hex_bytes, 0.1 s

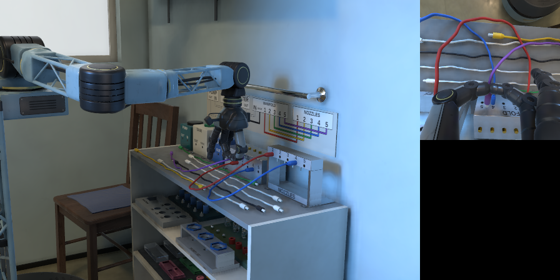R 73 399 1564, 0 100 0, -48 -1 88, 0, tips 0 -11 158, 30 94 177, 0 6 160, -30 94 177. Camera 491, 0 21 98, 100 0 0

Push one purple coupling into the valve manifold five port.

7B27C18B07FF7FF7BEFFF800800800800800800800800800800800800
